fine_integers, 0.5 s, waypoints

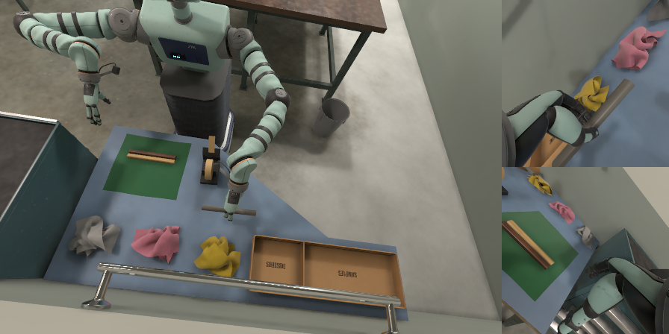R 471 -235 147, 0 0 -100, 100 0 0, 81, tips 13 -10 103, 18 89 104, 3 90 105. L 754 287 97, 0 0 -100, -100 4 0, 13, tips 13 -27 104, 17 -53 105, 3 -52 105. Base. Camera 961 297 875, -44 5 -90, -12 99 11
47148,-23451,14690,-22169,-22220,30,8060,1268,-1047,10326,1780,8916,10421,343,8973,10523,75367,28725,9716,-21738,22610,-8,1342,1320,-2660,10391,1709,-5301,10466,349,-5223,10497,0,0,0

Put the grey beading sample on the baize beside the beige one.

47136,-23523,14687,-22170,-22220,20,8060,1258,-1031,10331,1785,8896,10429,337,8961,10529,67848,10723,11746,-22272,22174,8,0,1320,-4060,9891,1689,-4431,10185,392,-4521,10239,-3,0,1
